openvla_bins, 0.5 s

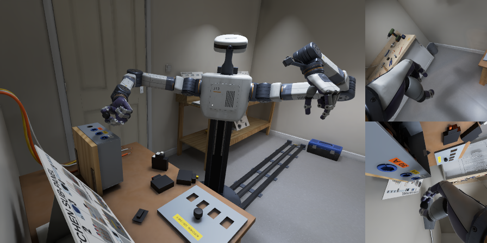R -265 -19 647, -17 7 -98, 60 80 -5, 20, tips 15 27 124, 24 60 126, 7 64 126, -10 41 59, -22 40 54. L 471 -29 648, -4 95 32, -27 -32 91, 26, tips 15 -19 125, 15 -75 125, 6 -43 74, -10 -40 66, -22 -39 59. Base. Camera 497, 4 -95 -32

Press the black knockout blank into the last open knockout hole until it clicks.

98 119 151 128 53 201 14 129 128 128 128 128 128 127 126 128 128 128 128 128 129 127 128 128 128 128 128 128 69 128 128 128 128 128 128 128 128 128 128 128 128 128 128 128 128 128 128
